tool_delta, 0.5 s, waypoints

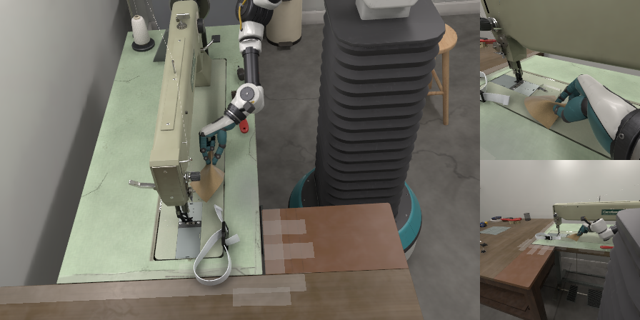R -156 1031 1013, -13 78 -61, -97 -24 -10, 0, tips 15 38 124, 16 54 125, 7 44 65, -10 42 58, -21 41 53. Camera 1081, -5 71 70, 100 7 0

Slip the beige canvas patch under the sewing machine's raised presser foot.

R492545551495497509500t500506498i501495498m500500500r500500500l501501500
